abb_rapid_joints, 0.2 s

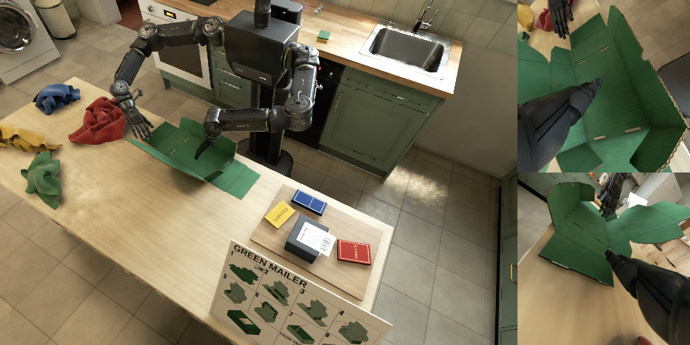R joints 59 72 -78 82 129 -51 -76, 496 -361 831, 5 12 -99, 44 89 13, 25, tips 47 87 62, 22 121 81, 4 129 86, -15 121 82, -34 104 70. L joints 90 24 -100 93 91 -68 -6, 484 31 890, -11 41 -90, -23 87 43, 25, tips 47 -87 63, 23 -121 81, 4 -129 86, -15 -122 82, -34 -103 71. Torso joints 691. Base. Camera 1068 487 1769, -54 -24 -81, -46 88 5
T_ROB_R: MoveAbsJ [59.2,71.8,-78.3,82.1,128.6,-51.4,-76.0], vmax, fine, tool0;
T_ROB_R: g_MoveTo 25.0;
T_ROB_R: Set_thumb [46.5,87.3,62.4];
T_ROB_R: Set_index [22.2,120.6,81.2];
T_ROB_R: Set_middle [3.7,129.1,85.8];
T_ROB_R: Set_ring [-14.7,121.4,81.7];
T_ROB_R: Set_little [-33.8,104.5,70.2];
T_ROB_L: MoveAbsJ [89.5,23.6,-100.0,92.8,90.5,-68.1,-6.1], vmax, fine, tool0;
T_ROB_L: g_MoveTo 25.1;
T_ROB_L: Set_thumb [46.9,-87.1,62.8];
T_ROB_L: Set_index [22.9,-120.7,81.2];
T_ROB_L: Set_middle [3.9,-128.7,85.9];
T_ROB_L: Set_ring [-15.2,-121.6,82.2];
T_ROB_L: Set_little [-33.7,-103.0,71.3];
Set_torso [690.9];
Set_base [0.0,0.0,0.0];

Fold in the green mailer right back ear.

T_ROB_R: MoveAbsJ [61.2,61.6,-78.5,69.1,128.5,-52.2,-76.3], vmax, fine, tool0;
T_ROB_R: g_MoveTo 24.8;
T_ROB_R: Set_thumb [46.3,87.1,62.5];
T_ROB_R: Set_index [22.2,120.7,81.1];
T_ROB_R: Set_middle [3.7,128.1,85.8];
T_ROB_R: Set_ring [-14.6,121.1,82.3];
T_ROB_R: Set_little [-34.2,104.4,70.6];
T_ROB_L: MoveAbsJ [86.5,23.3,-101.4,91.9,87.4,-65.2,-6.1], vmax, fine, tool0;
T_ROB_L: g_MoveTo 24.9;
T_ROB_L: Set_thumb [46.8,-87.1,62.7];
T_ROB_L: Set_index [22.1,-120.8,81.1];
T_ROB_L: Set_middle [3.7,-129.2,85.2];
T_ROB_L: Set_little [-34.0,-102.5,70.9];
